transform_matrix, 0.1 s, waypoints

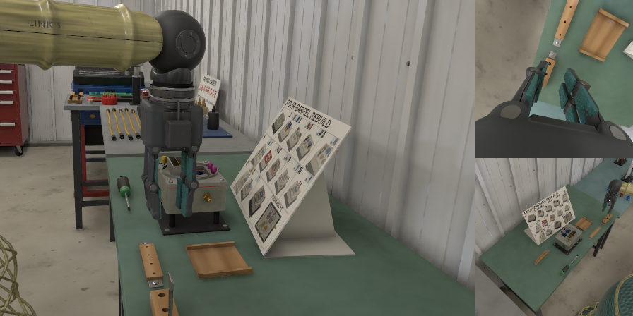R 771 -253 171, -1 0 -100, 81 58 -1, 33. Base. Camera 1010 -857 413, -21 94 -26, 97 24 6
matrix: -0.581 0.814 -0.013 0.771 0.814 0.581 0.001 -0.253 0.008 -0.010 -1.000 0.171; gripper: 0.033
base: 0.000 0.000 0.000

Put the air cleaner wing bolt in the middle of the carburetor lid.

matrix: -0.538 0.843 -0.005 0.804 0.843 0.538 -0.001 -0.325 0.002 -0.005 -1.000 0.148
